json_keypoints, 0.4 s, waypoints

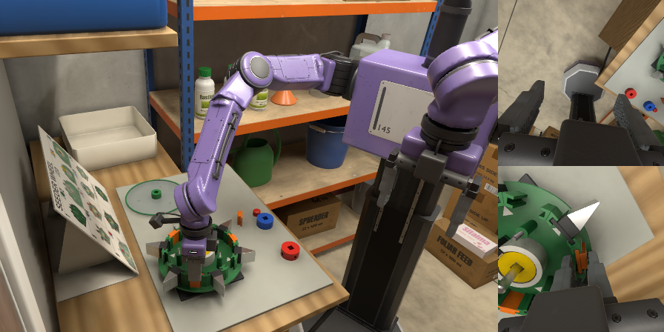R 614 -262 93, 0 -1 -100, 79 62 -1, 21. L 525 125 422, 0 0 -100, 0 -100 0, 94. Base. Camera 1067 184 770, -70 -49 -52, -61 79 7
{"right": {"points": [613.6, -261.3, 212.8, 597.4, -275.1, 92.9, 629.7, -249.7, 92.7]}, "left": {"points": [524.6, 124.7, 542.5, 524.6, 67.7, 422.5, 524.6, 181.7, 422.5]}, "base": [0.0, 0.0, 0.000]}

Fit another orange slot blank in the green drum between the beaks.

{"right": {"points": [594.1, -252.8, 235.1, 579.6, -268.3, 115.3, 608.3, -239.2, 115.0]}, "left": {"points": [525.2, 124.6, 542.2, 525.2, 67.6, 422.2, 525.2, 181.6, 422.2]}, "base": [0.2, 0.1, 0.000]}
